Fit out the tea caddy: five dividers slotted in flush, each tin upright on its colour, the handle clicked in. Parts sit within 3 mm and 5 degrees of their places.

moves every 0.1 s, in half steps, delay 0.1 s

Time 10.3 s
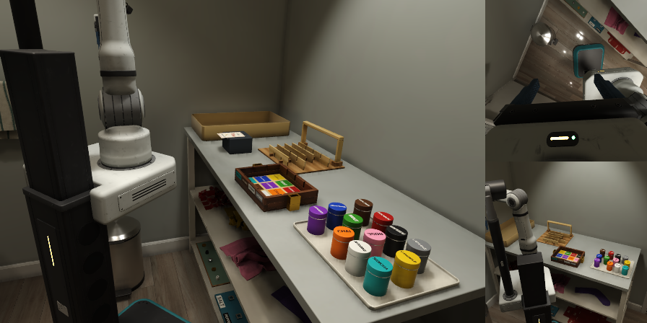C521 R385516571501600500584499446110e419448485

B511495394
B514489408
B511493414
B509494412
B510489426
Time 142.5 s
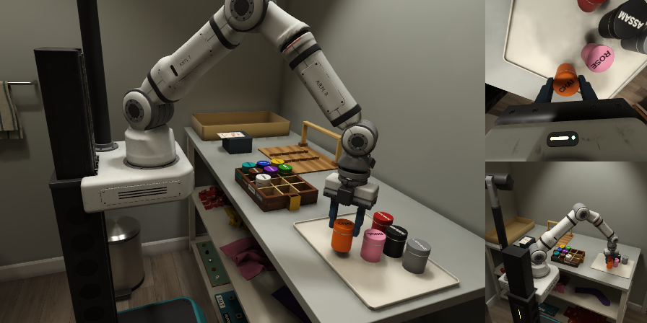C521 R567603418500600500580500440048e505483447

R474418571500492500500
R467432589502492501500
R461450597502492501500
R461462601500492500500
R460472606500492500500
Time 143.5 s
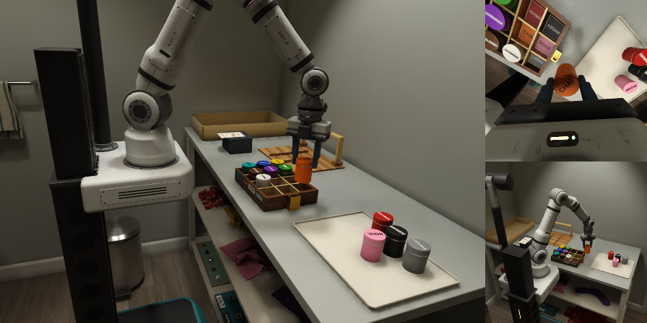C521 R548581467500600500588500453048e482459473

R461500609500492500500
R460508606502492501500
R465522595502492501500
R471536579502494501500
R482538548502496501500
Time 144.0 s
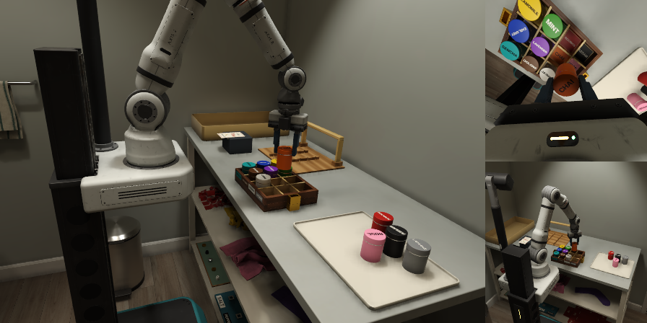C521 R538584494500600499591500459048e476456485

R493532522
R497518505501498498500
hold
hold
hold
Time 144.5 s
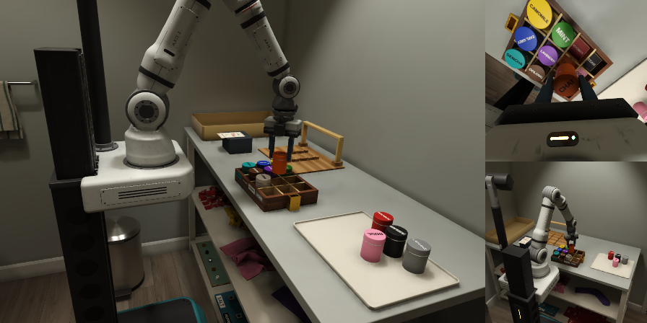C521 R536589498500600500592500461048e479457488

hold
hold
R500514500
R503530499
R503536499
R500532500
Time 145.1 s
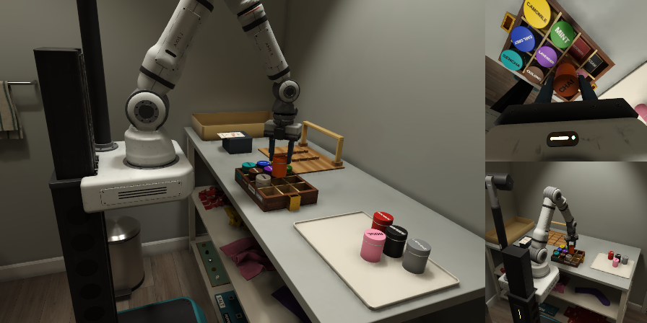C521 R537593498500600500592500461048e482459488

R498526499
R498524499
R500528500
R500532500
R500536500
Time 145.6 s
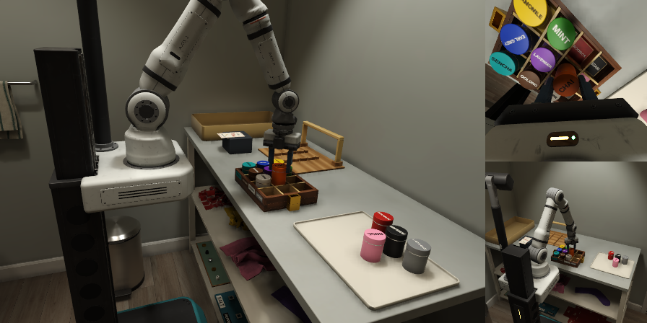C521 R537601498500600500592500461048e488462489

R500536500
R499530502
R499522502
R498512499
hold
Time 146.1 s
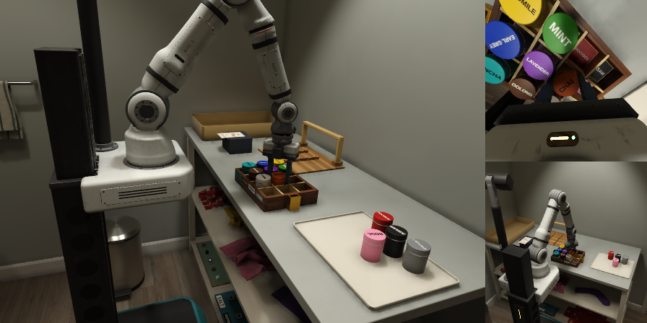C521 R537609498500600500592500461048e494467490

hold
hold
R500502500500500500516
hold
hold
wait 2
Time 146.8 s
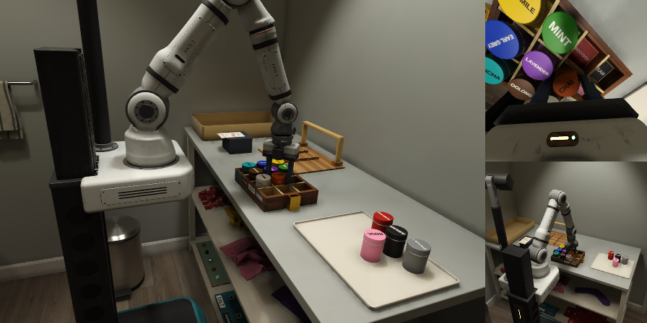C521 R537609498500600500592500461064e495467490

hold
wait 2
R500474500
R502448497
R518422481
R537416462
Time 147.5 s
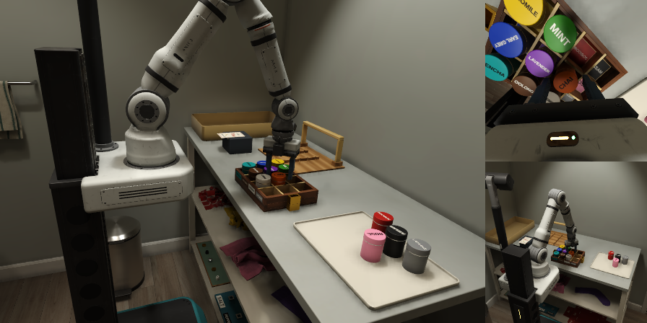C521 R537604498500600500592500461064e491464490

R561428442
R574450429
R581470422
R584482419
R585490417
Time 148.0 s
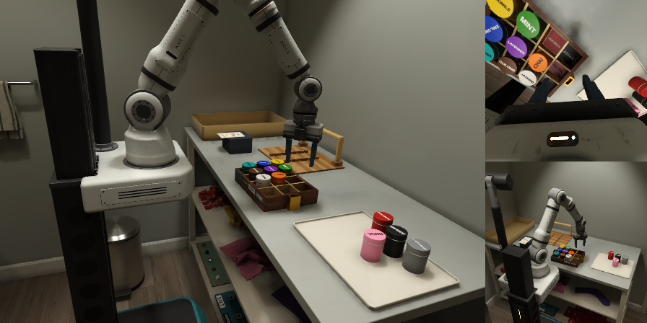C521 R552588483500600500592500461064e488462481

R586496416
R586500416
R585502417
R586504418
R586510418
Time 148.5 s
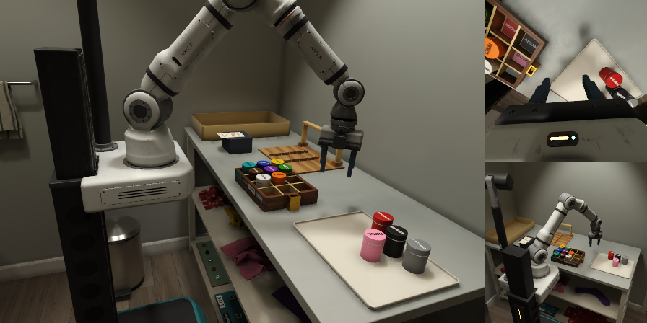C521 R575586462500600501592500461064e501472471

R584520419
R580530421
R569546433
R555558448
R532554471
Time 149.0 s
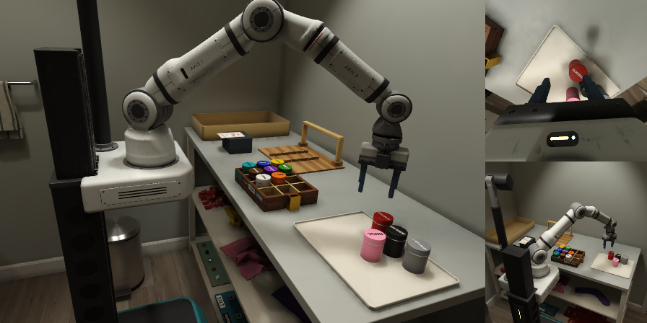C521 R596593442500600501592500461064e515490460

R513538487498500499500
R501518498
R499506502
hold
hold
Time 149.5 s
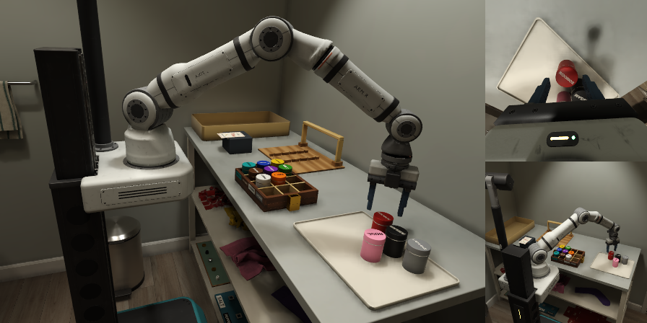C521 R600601438500600500592500461064e520498458

hold
R500516500
R503532499
R503538499
R502532501500500500479
R499520502
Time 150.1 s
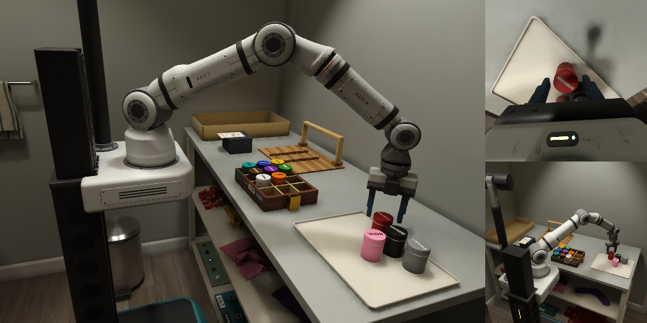C521 R600607438500600500592500461064e522501457

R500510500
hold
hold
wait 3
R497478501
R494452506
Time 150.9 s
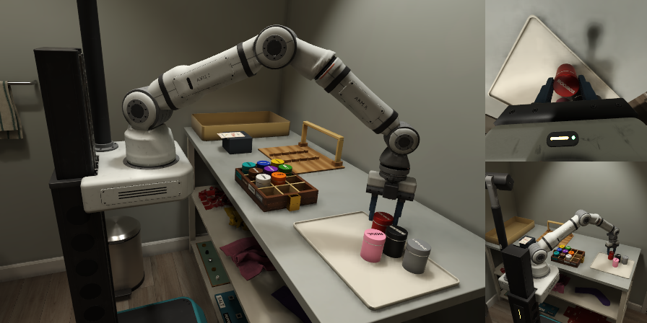C521 R600609438500600500592500461048e522503457

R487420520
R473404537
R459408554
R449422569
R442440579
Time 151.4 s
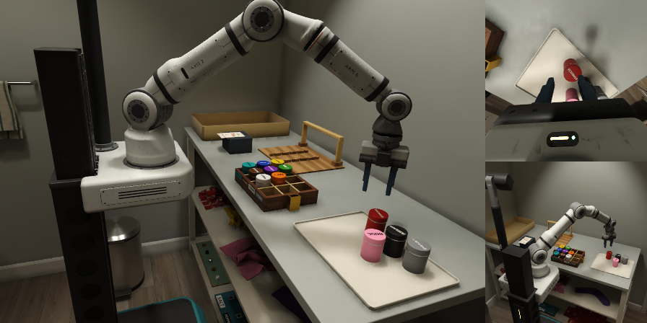C521 R593589447501600500592499461043e514488462

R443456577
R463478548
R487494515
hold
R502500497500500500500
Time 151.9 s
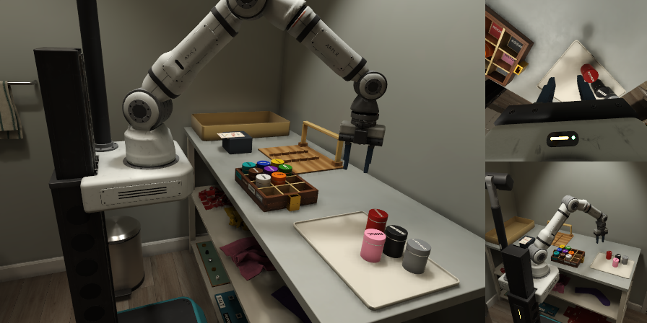C521 R584581459500600500592499461043e504475470

R512500486
R527506467
R543532447
R549556439
R538576451502500501500
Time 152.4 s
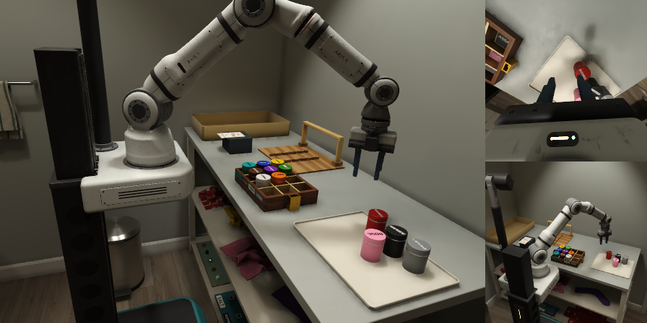C521 R591585451500600500592500461043e509480467

R523582470500500500521
R511566488500500500500
R502542497
R500520500
hold
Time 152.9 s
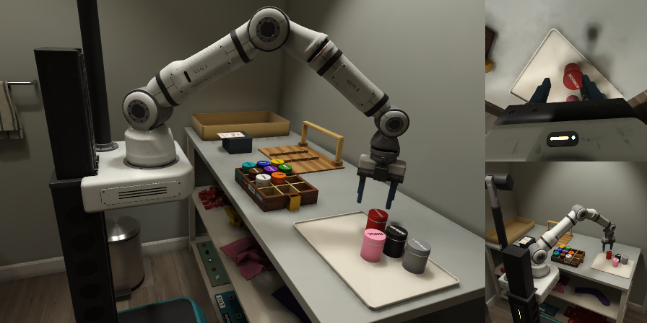C521 R595602446500600500592501461064e518493462

R500500500
hold
hold
R506492487
R513486477
R513494477
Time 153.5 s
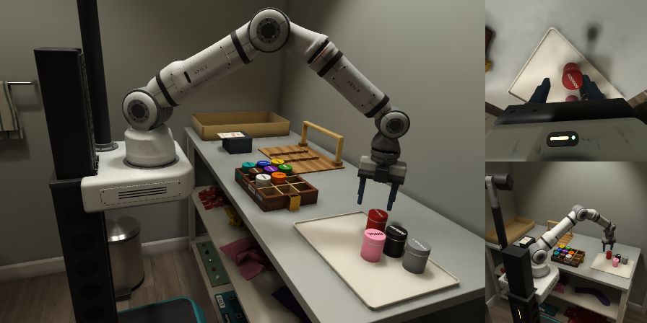C521 R596601444500600500592500461064e518494461

R510508485
R504512493
hold
hold
R500498500
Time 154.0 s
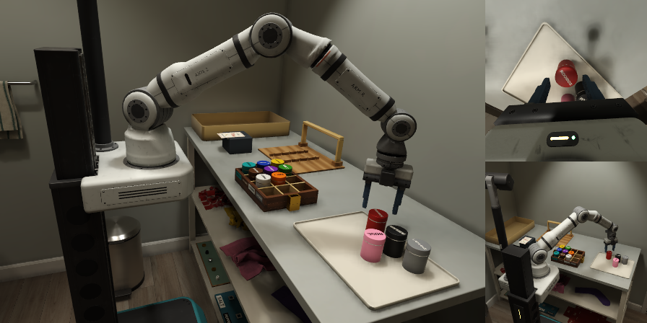C521 R598602441500600500592500461064e519496459

hold
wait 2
R502514501
R503528502
R503536502
R502532501500500500478
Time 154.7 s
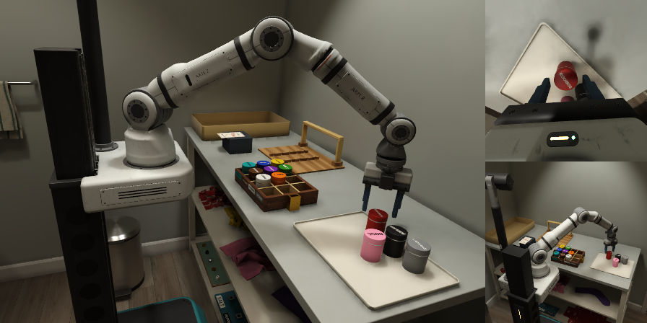C521 R598605441500600500592500461064e520498459

R500520500
R498510499
R498504499
hold
hold
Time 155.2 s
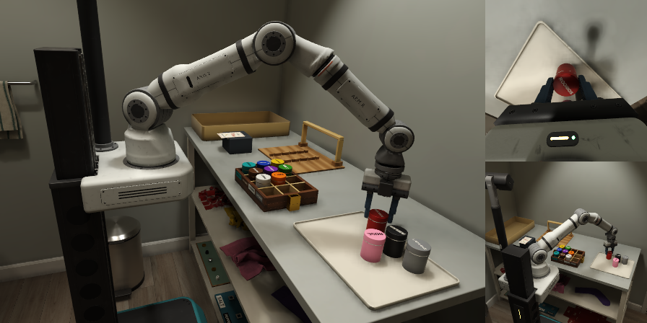C521 R598609441500600500592500461048e522501459

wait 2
R498478503
R493452510
R479422527
R463412548
R448420566
R439438577
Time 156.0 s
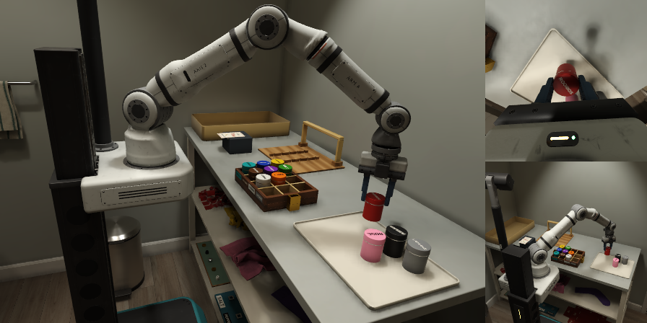C521 R594596447500600500592500461048e516490463

R435454586
R432464590
R429474592
R427482593
R427486593
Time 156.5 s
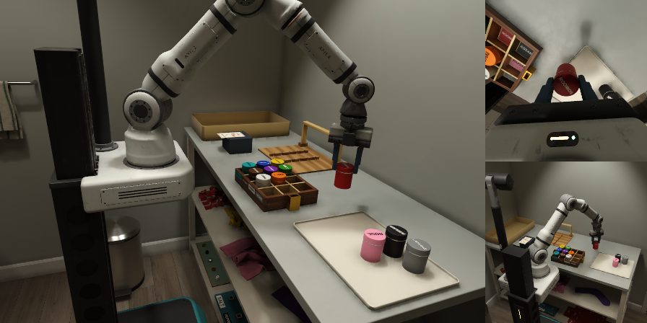C521 R577584469500600500592500461048e501472474

R430490593
R427494593
R429500592
R435510586
R444522573
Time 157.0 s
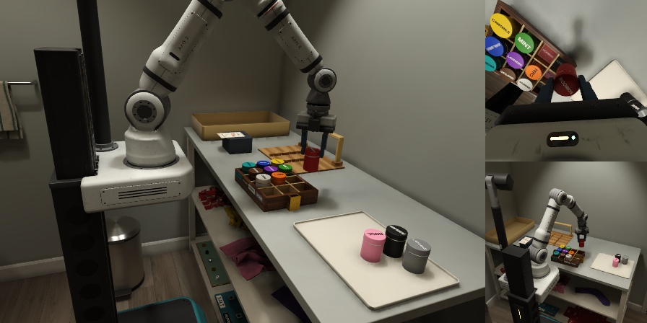C521 R559582493500600500592500461048e489463485

R463528548
R483526522
R496518507
hold
hold
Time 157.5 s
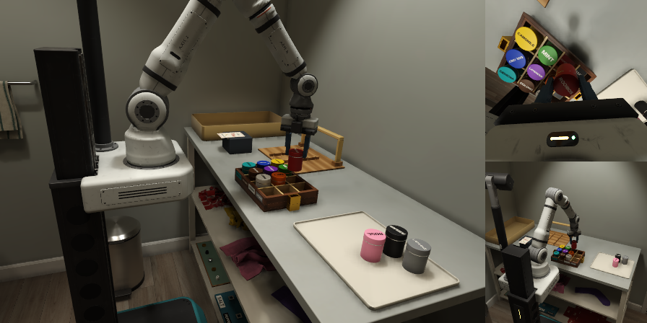C521 R550588504500600500592500461048e487462490

hold
hold
R500514500
R499530502
R499538502
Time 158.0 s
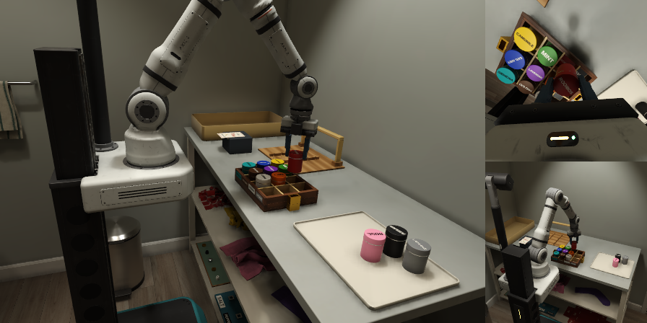C521 R550590504499600500592501461048e488463491

R500534500
R498526499
R498524499
R500526500
R500532500
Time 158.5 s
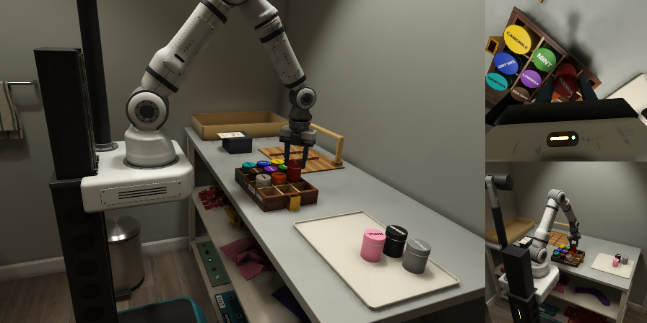C521 R550599504500600500592500461048e493466492

R498536499
R498538499
R500530500
R499522502
R499510502
